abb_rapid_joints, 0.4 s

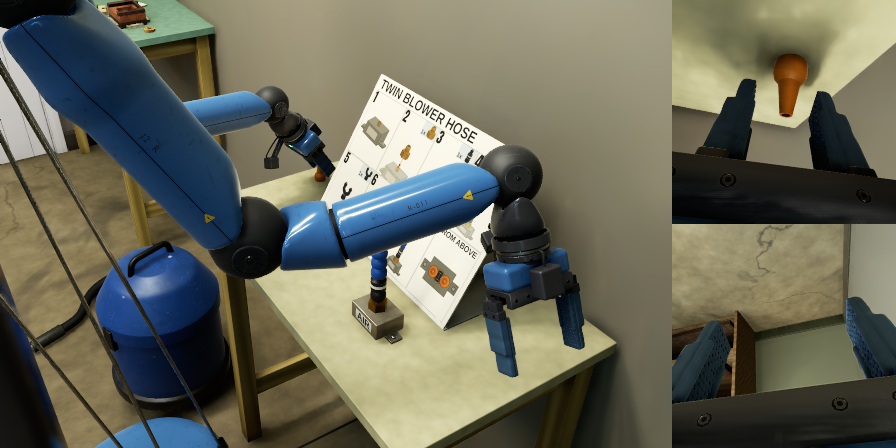R joints 13 24 83 -26 -97 67, 569 -431 184, 4 -46 -89, 100 7 0, 94. L joints 18 7 77 1 -50 -2, 577 369 38, 54 16 -83, -28 96 0, 44. Torso joints 762. Camera 118 -890 779, 30 77 -56, 93 -37 -1
T_ROB_R: MoveAbsJ [13.2,23.6,82.8,-26.2,-96.6,67.2], vmax, fine, tool0;
T_ROB_R: g_MoveTo 94.0;
T_ROB_L: MoveAbsJ [17.5,7.2,77.2,1.0,-50.3,-1.7], vmax, fine, tool0;
T_ROB_L: g_MoveTo 44.5;
Set_torso [762.0];

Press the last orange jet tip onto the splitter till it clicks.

T_ROB_L: MoveAbsJ [17.5,7.3,77.0,0.9,-50.3,-1.7], vmax, fine, tool0;
T_ROB_L: g_MoveTo 0.0;
